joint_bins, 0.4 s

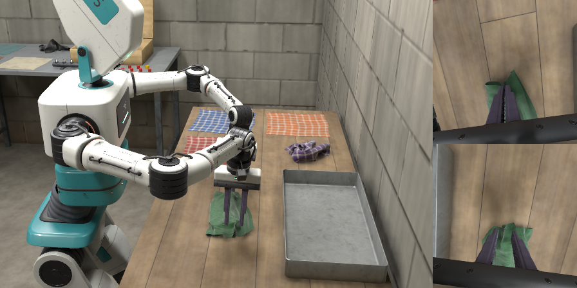R joints 88 35 -91 94 91 -89 -26, 473 -154 55, -5 1 -100, -99 9 5, 32. L joints 92 17 -98 83 98 -86 -31, 468 55 47, -11 1 -99, 99 -9 -11, 4. Torso joints 329. Base. Camera 432 -1441 876, -1 91 -41, 100 1 0

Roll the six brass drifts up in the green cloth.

131 133 121 131 130 133 125 63 131 128 125 128 131 130 128 12 128 128 128 128
